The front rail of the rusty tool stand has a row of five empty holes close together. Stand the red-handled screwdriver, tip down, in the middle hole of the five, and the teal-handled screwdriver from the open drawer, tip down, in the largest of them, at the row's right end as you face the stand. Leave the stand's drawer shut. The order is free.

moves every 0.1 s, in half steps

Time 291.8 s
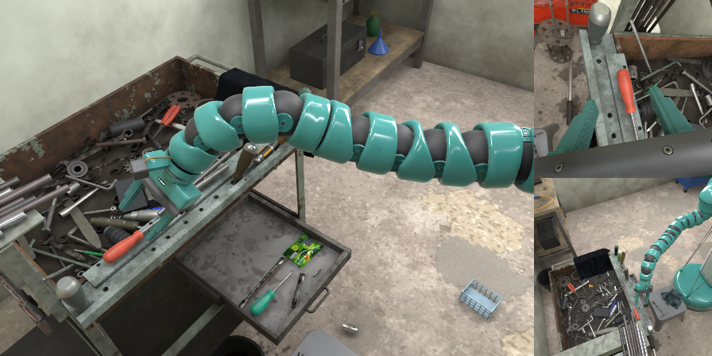C544 R428645376432572482435453560064e526611385

hold
hold
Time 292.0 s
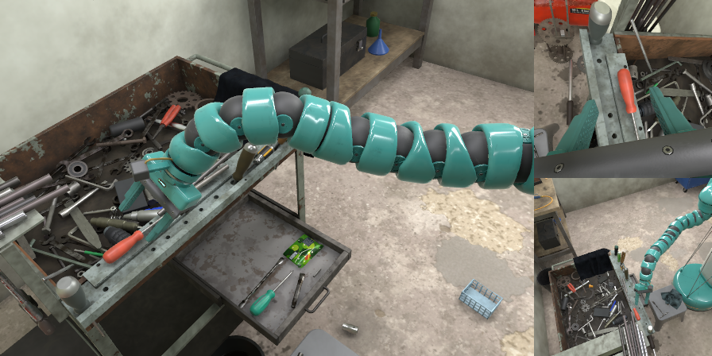C544 R428645376432572482435453560064e526611385

hold
R492510498500500500494
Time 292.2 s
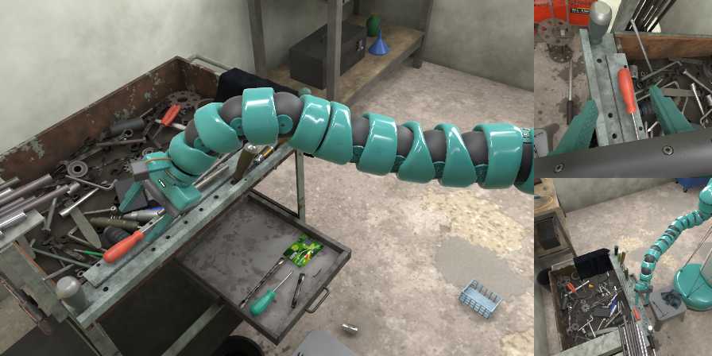C544 R428646376432572482435453560064e526611385

R481522495
R467536493502498501500
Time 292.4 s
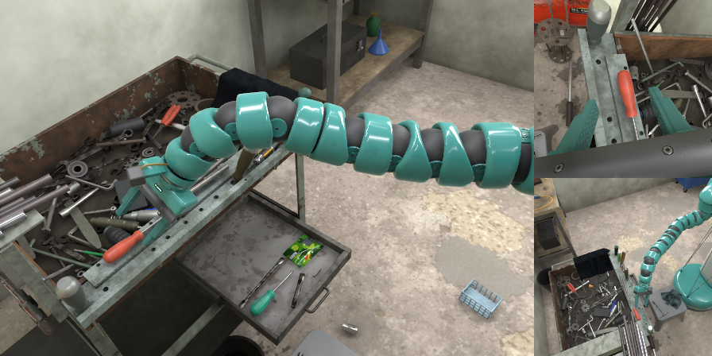C544 R426648375433572482435453560063e524611384

R458546493
R456550493501500502494
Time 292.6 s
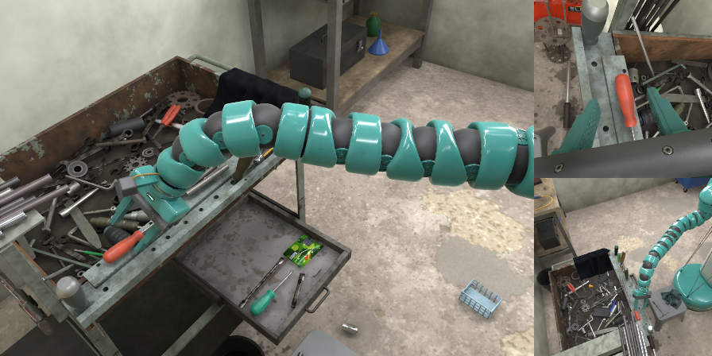C544 R420654375433572482434453559052e520610383

R463548492
R473538499501500502494
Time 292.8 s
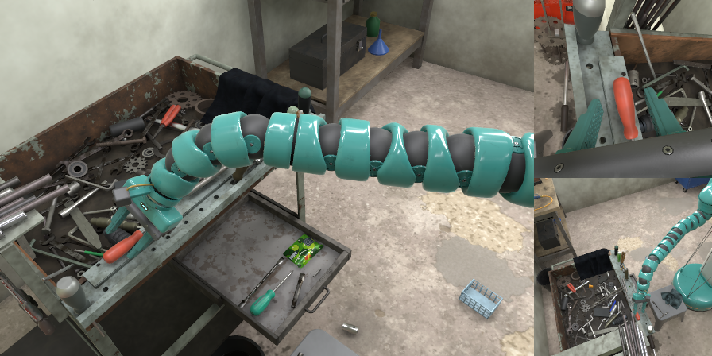C544 R417657374432571482435452559052e517611380

R482532504
R488522507502502501494
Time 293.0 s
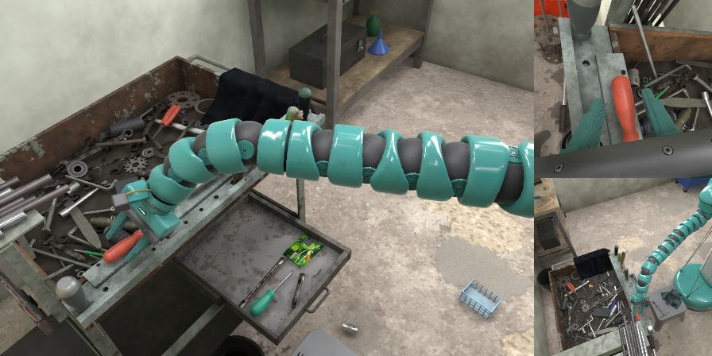C544 R415661375432571482434452559046e514612378

R493514502
R499510502502500501494e494520490
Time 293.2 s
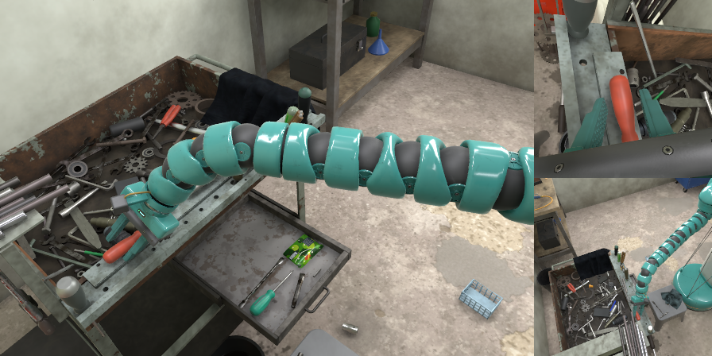C544 R414663375432571482435452559035e513612377

R502512501
R500510500502502501494
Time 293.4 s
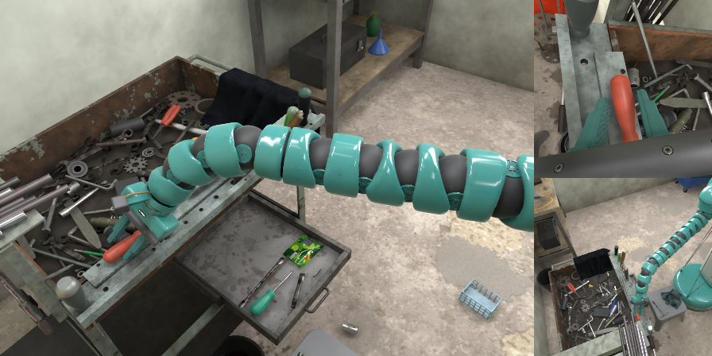C544 R415663375432571482434452558029e513615376

hold
R498510499500502500494
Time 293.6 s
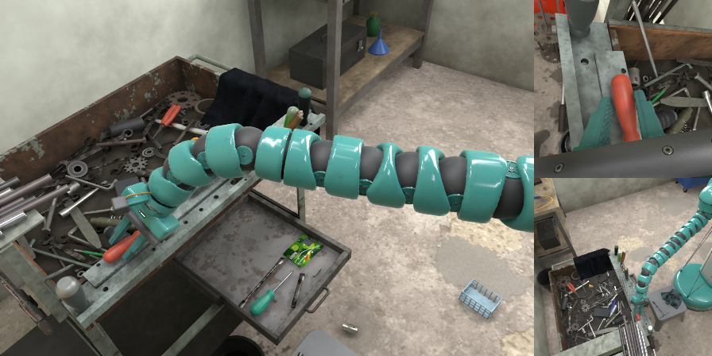C544 R415663375432571482435452559029e513615376

R498510499
R501508498502500501494
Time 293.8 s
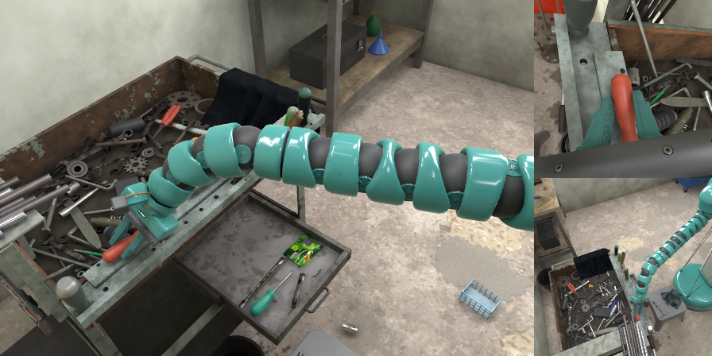C544 R414663375432571482435452559024e513614376

hold
R502508499500500500494
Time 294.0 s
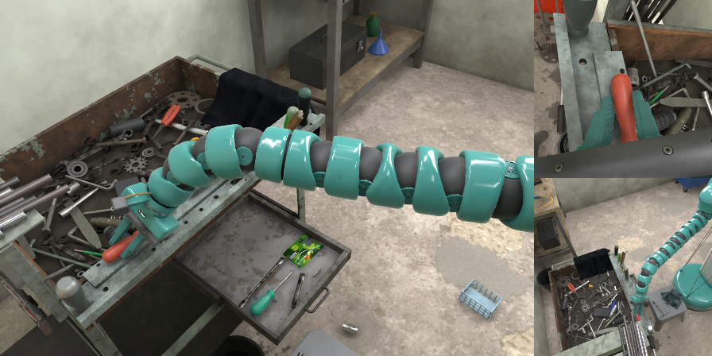C544 R414663375432571483435452559024e513616376

hold
hold
hold
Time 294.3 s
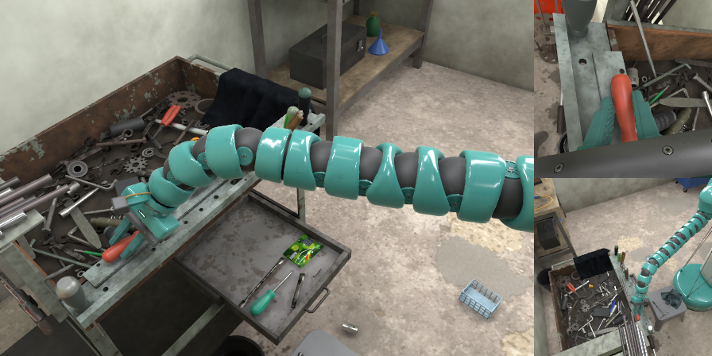C544 R414663376431571483435452559023e513616376

R503500497
R505490495
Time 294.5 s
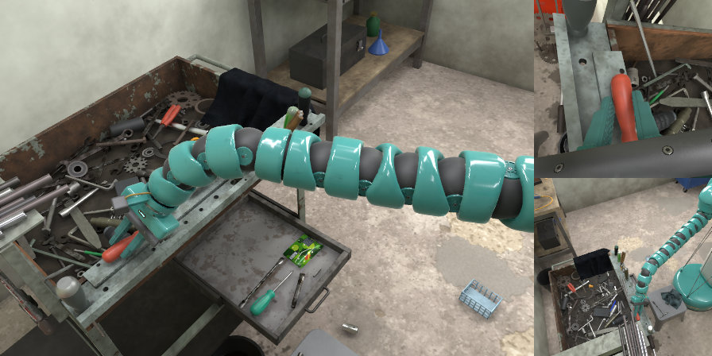C544 R414663375432571483435452559023e513616376

R512466493499500502500e514512510
R514442493498502506500e518516509
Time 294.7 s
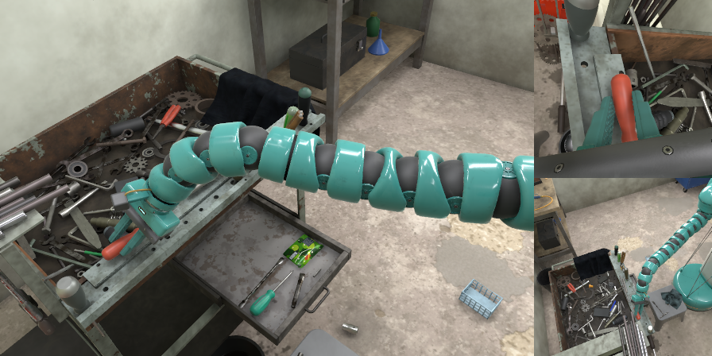C544 R416659375431570483436451559023e514618377

R513442499495504513500e521534508
R507454504492508523500e525558507
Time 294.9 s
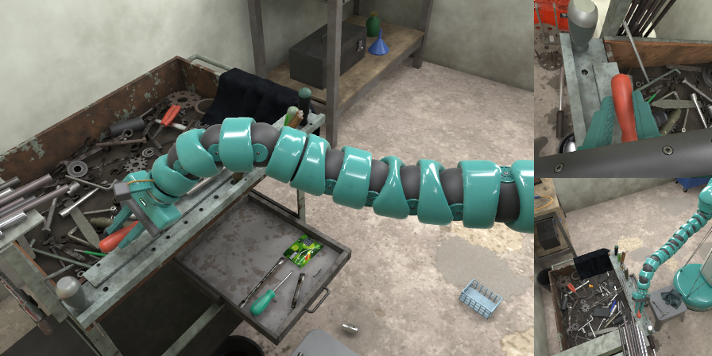C544 R416653375427566483440449561023e517621377

R503462511490512530500e532572502
R502470515488514532500e528576497
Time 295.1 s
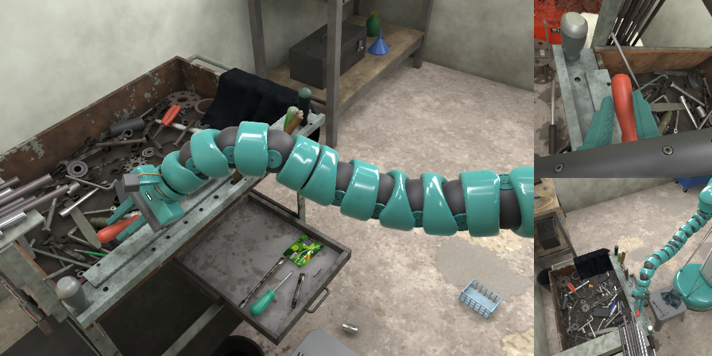C544 R417649377419557484449445566023e520628377

R504472516487514534500
R506470516488514536500
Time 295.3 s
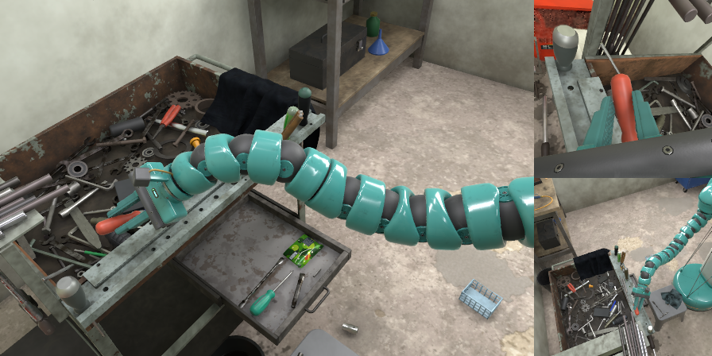C544 R417647378414549485456444570023e523636376

R512472518488516536500
R514472516488516536500
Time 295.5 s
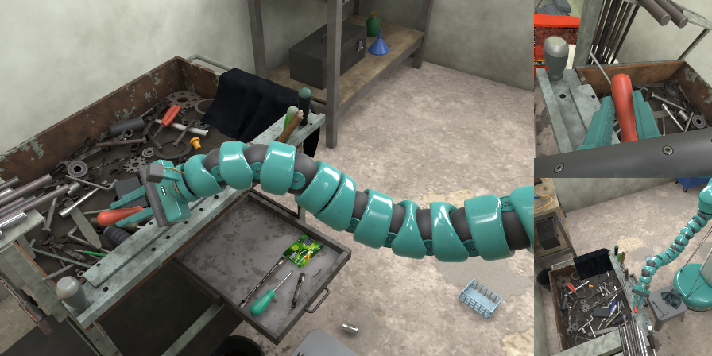C544 R418644380408537489467442575023e526644375

R514468516488516536500
R517470515487516534500
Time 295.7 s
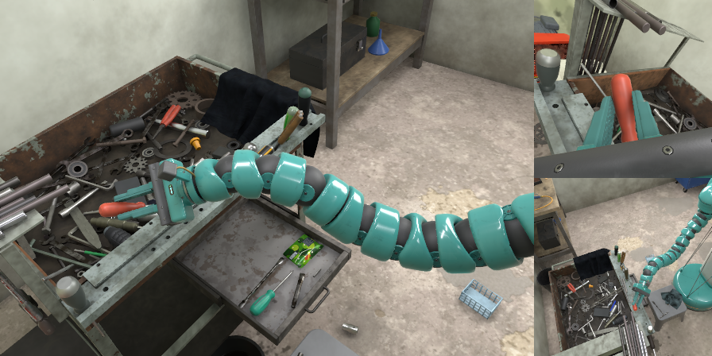C544 R420640382403522494482442580023e530650373

R519466513486516536500
R522472512488518536500
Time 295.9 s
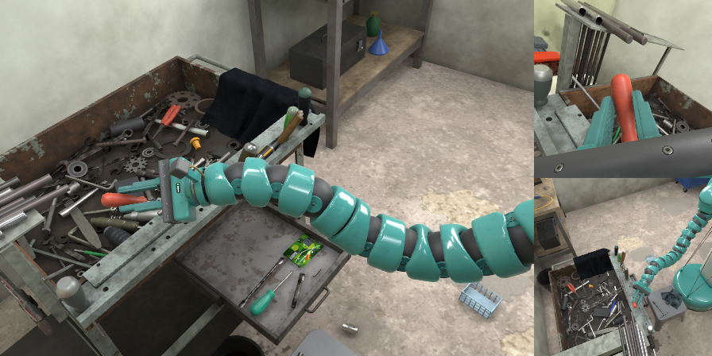C544 R422637384400509499494445583023e532656370

R524476512489518534500
R526474513487518534500
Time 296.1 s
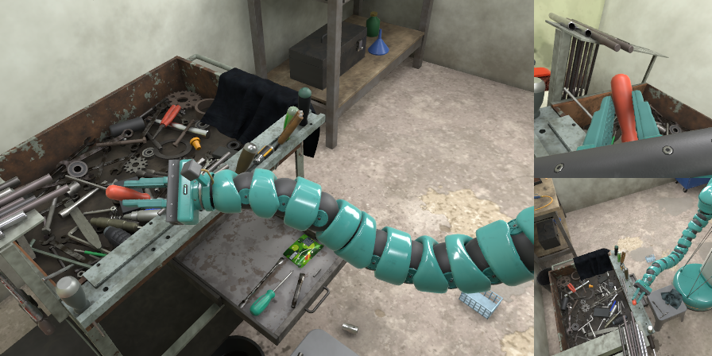C544 R425634385400497505506448585023e535661367

R526478513487518534500
R526480511487518534500
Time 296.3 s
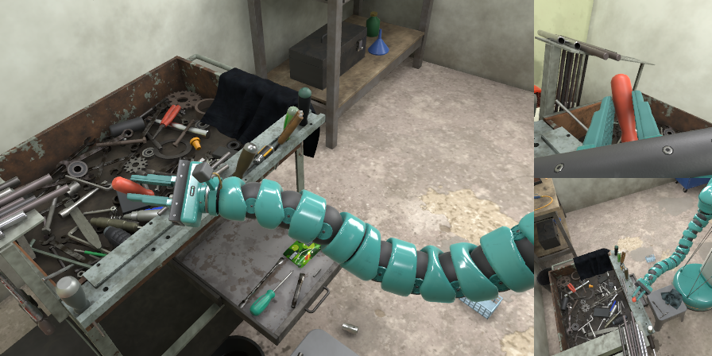C544 R427632387402486512517454587023e537665363

R526482511487520534500
R527486513485520533500
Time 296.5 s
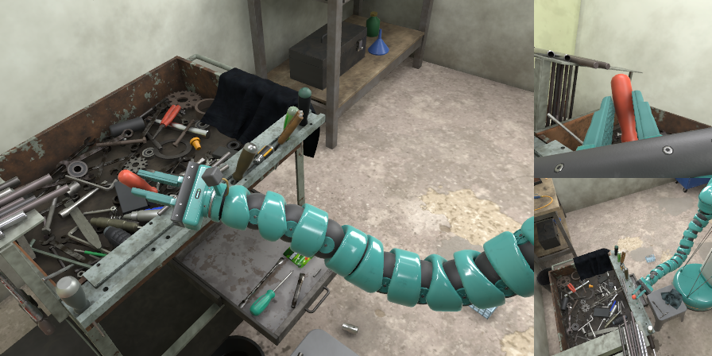C544 R429631388404478518526459588023e539669360

R529486514485520533500
R531486514486520531500
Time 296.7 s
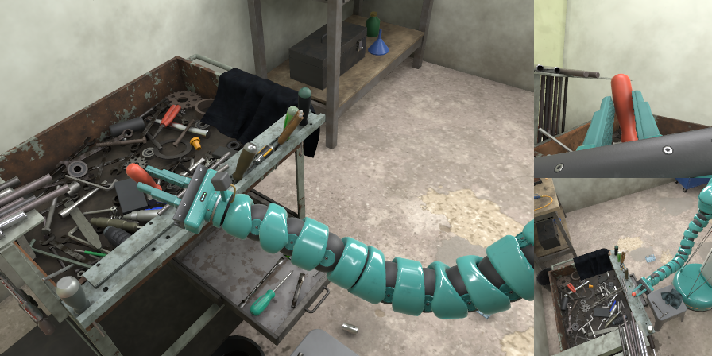C544 R433629390410466528539470587023e540671356

R532488512486520531500
R532488511486520531500
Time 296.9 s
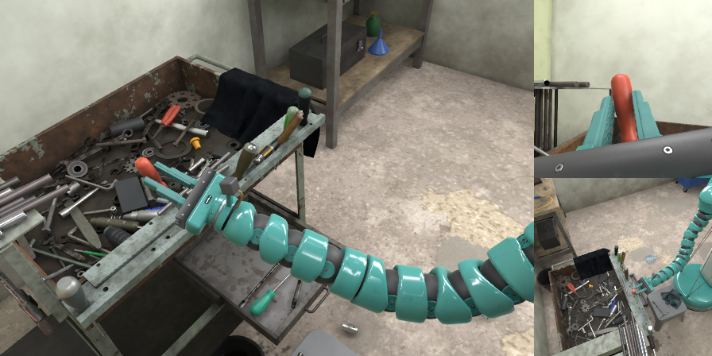C544 R437629392417458536547480586023e540673353

R534490511488520532500
R534494513488520530500
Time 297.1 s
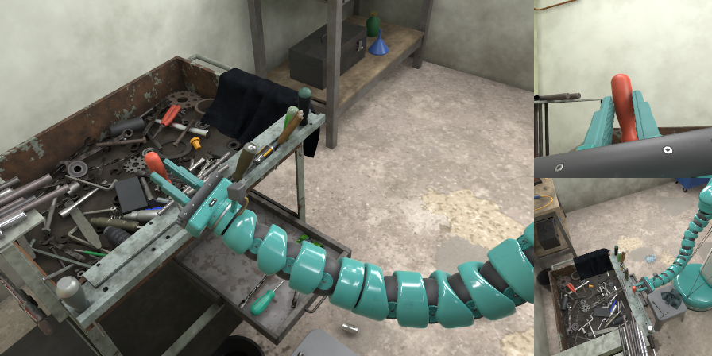C544 R440628393425451544555489583023e540674351

R526506511488516524500
R519514507492512516500
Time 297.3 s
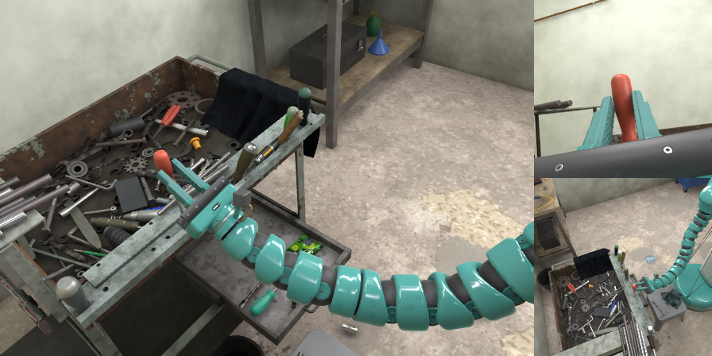C544 R442628394430448549559496580023e540675349

R512514503496506509500
R502514499499502504500
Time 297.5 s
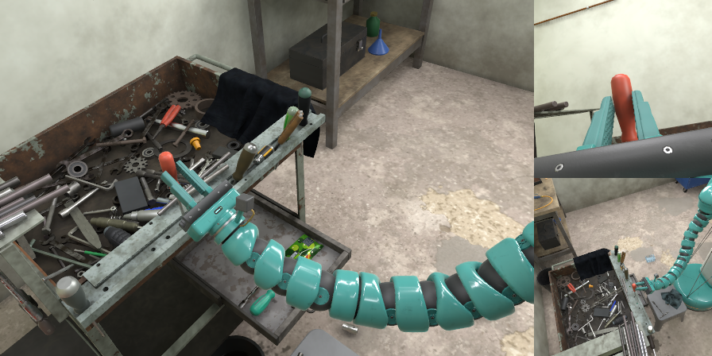C544 R444631395434446552562500579023e540676349

R499508498
hold
